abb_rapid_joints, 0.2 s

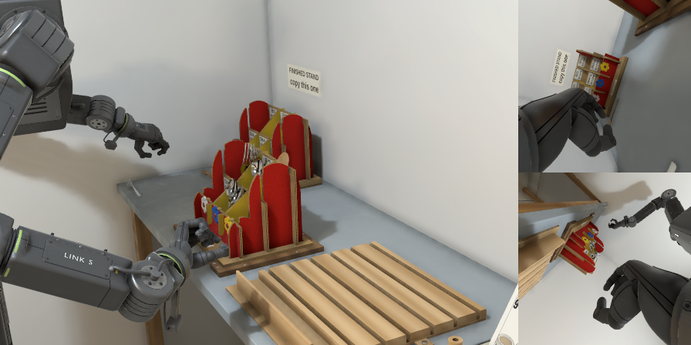R joints -49 39 16 104 -19 56 -33, 318 -328 149, 99 13 0, -13 98 11, 6, tips 14 26 90, 15 53 92, 5 36 62, -9 34 55, -18 33 50. L joints -44 49 14 121 5 -37 19, 363 435 94, 23 42 -88, -96 23 -15, 6, tips 14 -26 90, 15 -53 92, 5 -37 62, -9 -34 56, -18 -32 50. Torso joints 824. Base. Camera 20 -1359 612, 32 90 -31, 93 -35 -6
T_ROB_R: MoveAbsJ [-49.3,39.5,16.0,103.5,-19.3,56.4,-32.9], vmax, fine, tool0;
T_ROB_R: g_MoveTo 6.0;
T_ROB_R: Set_thumb [14.2,26.1,90.3];
T_ROB_R: Set_index [14.7,53.0,91.8];
T_ROB_R: Set_middle [5.1,36.4,62.0];
T_ROB_R: Set_ring [-8.6,34.2,55.1];
T_ROB_R: Set_little [-18.3,33.1,50.1];
T_ROB_L: MoveAbsJ [-44.0,49.2,14.5,121.5,5.0,-36.8,18.7], vmax, fine, tool0;
T_ROB_L: g_MoveTo 5.9;
T_ROB_L: Set_thumb [14.5,-26.2,90.2];
T_ROB_L: Set_index [14.9,-52.7,91.9];
T_ROB_L: Set_middle [5.4,-36.8,61.9];
T_ROB_L: Set_ring [-8.7,-34.0,55.6];
T_ROB_L: Set_little [-18.0,-32.4,49.8];
Set_torso [824.4];
Set_base [0.0,0.0,0.0];

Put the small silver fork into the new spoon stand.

T_ROB_R: MoveAbsJ [-49.3,39.5,16.0,103.6,-19.3,56.3,-32.9], vmax, fine, tool0;
T_ROB_R: g_MoveTo 6.4;
T_ROB_R: Set_thumb [14.3,26.2,90.3];
T_ROB_R: Set_index [14.8,52.2,91.6];
T_ROB_R: Set_middle [5.1,36.6,61.8];
T_ROB_R: Set_ring [-8.6,34.2,54.6];
T_ROB_R: Set_little [-18.0,32.7,49.8];
T_ROB_L: MoveAbsJ [-49.9,53.9,19.9,114.2,18.4,-31.5,21.5], vmax, fine, tool0;
T_ROB_L: g_MoveTo 5.8;
T_ROB_L: Set_thumb [14.4,-26.2,90.2];
T_ROB_L: Set_index [14.8,-52.5,91.8];
T_ROB_L: Set_middle [5.4,-36.5,61.6];
T_ROB_L: Set_ring [-8.8,-34.0,55.0];
T_ROB_L: Set_little [-17.4,-32.5,49.3];
